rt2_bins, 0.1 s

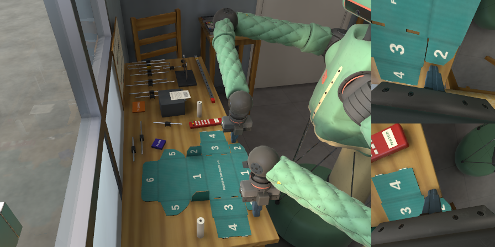R 520 248 793, 4 -14 -99, -97 -25 0, 0. L 433 583 793, -3 14 -99, -97 -25 0, 0. Camera 549 1139 1601, 15 -76 -64, -98 -17 -2

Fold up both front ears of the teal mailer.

0 128 130 127 128 128 128 255 128 126 128 128 128 128 255
